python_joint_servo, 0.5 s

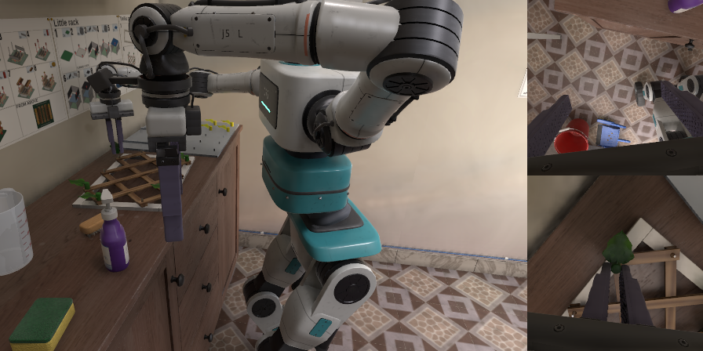R joints 76 43 -62 59 -109 100 84, 578 -402 59, 0 -1 -100, -96 -29 0, 13. L joints -11 124 26 112 125 -88 33, 364 346 238, 0 0 -100, 0 -100 0, 128. Torso joints 339. Base. Camera 339 860 529, -20 -89 -42, -98 20 4
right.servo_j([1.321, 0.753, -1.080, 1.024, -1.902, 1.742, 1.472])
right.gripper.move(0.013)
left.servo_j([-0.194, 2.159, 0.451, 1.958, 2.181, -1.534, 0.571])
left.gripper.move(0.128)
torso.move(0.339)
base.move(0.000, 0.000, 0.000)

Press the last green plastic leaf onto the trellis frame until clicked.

right.servo_j([1.278, 0.746, -1.088, 1.006, -1.909, 1.688, 1.462])
right.gripper.move(0.000)
left.servo_j([-0.202, 2.166, 0.455, 1.953, 2.184, -1.530, 0.570])
